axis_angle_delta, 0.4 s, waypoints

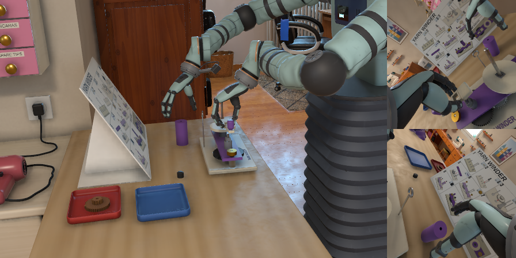R 545 -145 108, -1 1 -100, 90 43 -1, 81, tips 13 -10 103, 20 89 104, 5 89 105. L 440 40 121, 0 0 -100, -100 -5 0, 17, tips 13 -23 104, 20 -53 106, 5 -53 106. Base. Camera 667 1201 529, -11 -94 -34, -99 14 -6

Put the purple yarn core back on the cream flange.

right position: 0.1 0.0 -1.5; rotation: -0.34 -0.25 -0.91 2.7; thumb: 0.0 -0.1 0.0; index: 0.0 0.0 0.0; middle: 0.0 0.0 0.0
left position: -0.2 -0.4 -1.7; rotation: 0.02 0.07 1.00 0.4; gripper: 0.2; thumb: 0.0 -1.2 -0.3; index: -0.1 0.6 -0.2; middle: 0.0 0.7 -0.2
base: 0.0 0.0 0.0
